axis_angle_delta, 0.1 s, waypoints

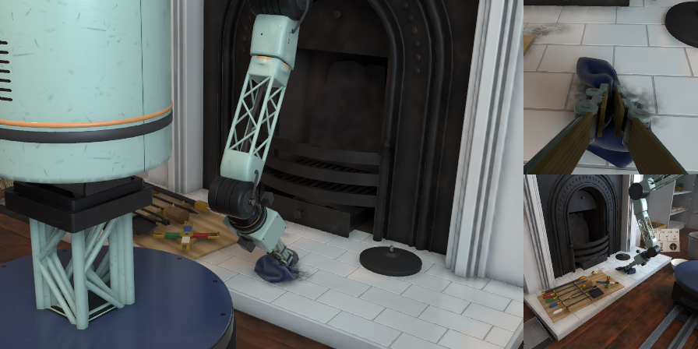R 680 45 89, 71 5 -70, -5 -99 -12, 9. Base. Camera -618 -772 794, 79 54 -30, 57 -82 3

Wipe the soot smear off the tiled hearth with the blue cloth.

position: -6.6 -2.8 -1.0; rotation: -0.07 0.11 -0.99 2.6; gripper: 0.6
base: 0.0 0.0 0.0
